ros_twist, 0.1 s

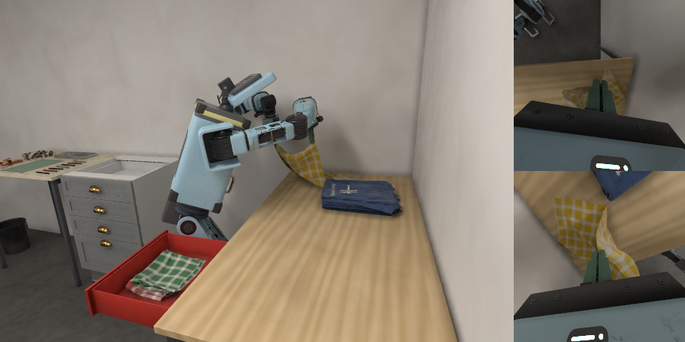R 558 84 1091, 20 10 -97, -74 -63 -22, 1. L 380 253 1103, 14 17 -98, 69 69 22, 2. Base. Camera -40 -1550 1448, 16 94 -29, 98 -18 -5

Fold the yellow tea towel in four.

right_twist: {linear: {x: -0.010, y: -0.028, z: 0.152}, angular: {x: 0.04, y: -0.04, z: -0.13}}
right_gripper: {position: 0.000}
left_twist: {linear: {x: 0.001, y: 0.010, z: 0.139}, angular: {x: -0.01, y: 0.01, z: -0.07}}
left_gripper: {position: 0.000}
cmd_vel: {linear: {x: 0.000, y: 0.000}, angular: {z: 0.00}}
